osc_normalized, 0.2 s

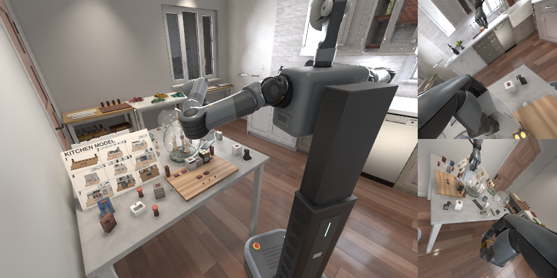R 512 -250 1205, 1 0 -100, 42 91 0, 1, tips 17 34 124, 25 59 124, 6 45 64, -14 43 56. L 416 360 1160, 0 1 -100, -52 85 1, 44, tips 17 -13 123, 26 -73 125, 6 -73 124, -13 -42 57. Base. Camera -527 587 1524, 87 -20 -45, -25 -97 -5

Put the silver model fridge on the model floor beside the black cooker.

[0.000, 0.000, 0.000, 0.000, 0.000, 0.000, 1.00, 0.000, 0.000, 0.000, 0.000, 0.000, 0.000, 0.000, 0.000, 0.000, 0.000, 0.000, 0.000, 0.033, -0.067, -0.268, 0.003, -0.011, -0.128, 0.39, 0.000, 0.000, 0.000, 0.000, 0.000, 0.000, 0.000, 0.000, 0.000, 0.000, 0.000, 0.000, 0.000, 0.000, 0.000]
